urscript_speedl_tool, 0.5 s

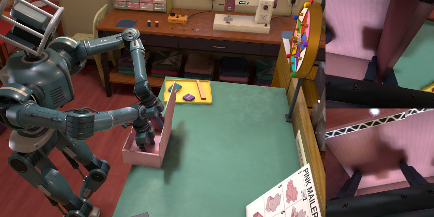R -62 972 993, 22 97 -4, 19 0 98, 89. L -7 952 1146, 42 91 -8, 22 -1 98, 14. Base. Camera 1848, 0 60 80, 100 1 0

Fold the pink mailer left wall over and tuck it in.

speedl(in_tool([0.000, 0.000, 0.000, 0.00, 0.00, 0.00]), a=5) # right
rq_move(47) # right
speedl(in_tool([0.004, -0.002, 0.008, 0.03, -0.03, -0.01]), a=5) # left
rq_move(234) # left
set_base([0.000, 0.000, 0.002])
